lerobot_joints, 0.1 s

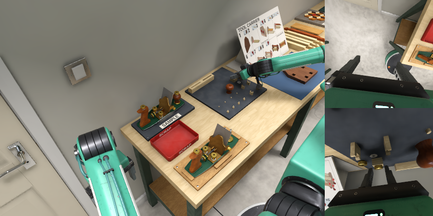R joints 112 71 -123 115 -138 47 -109, 658 -409 50, 77 -5 -63, 7 100 -1, 35. L joints 161 73 -139 98 110 -108 20, 464 527 260, 0 0 -100, 0 -100 0, 110. Torso joints 507. Base. Camera 90 627 894, 56 -46 -69, -69 -72 -9
{"right_j1.pos": 112.0, "right_j2.pos": 70.6, "right_j3.pos": -123.3, "right_j4.pos": 114.5, "right_j5.pos": -138.1, "right_j6.pos": 47.0, "right_j7.pos": -109.0, "right_grip.pos": 31, "left_j1.pos": 161.3, "left_j2.pos": 72.9, "left_j3.pos": -138.5, "left_j4.pos": 97.9, "left_j5.pos": 110.1, "left_j6.pos": -108.5, "left_j7.pos": 20.1, "left_grip.pos": 100, "t1.pos": 507.4, "forward.pos": 0.0, "left.pos": 0.0, "turn_left.pos": 0.0}

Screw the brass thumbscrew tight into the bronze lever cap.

{"right_j1.pos": 111.7, "right_j2.pos": 70.3, "right_j3.pos": -123.3, "right_j4.pos": 114.2, "right_j5.pos": -138.3, "right_j6.pos": 46.8, "right_j7.pos": -108.8, "right_grip.pos": 31, "left_j1.pos": 161.3, "left_j2.pos": 72.9, "left_j3.pos": -138.5, "left_j4.pos": 97.9, "left_j5.pos": 110.1, "left_j6.pos": -108.5, "left_j7.pos": 20.1, "left_grip.pos": 100, "t1.pos": 507.4, "forward.pos": -0.1, "left.pos": -0.1, "turn_left.pos": 0.0}
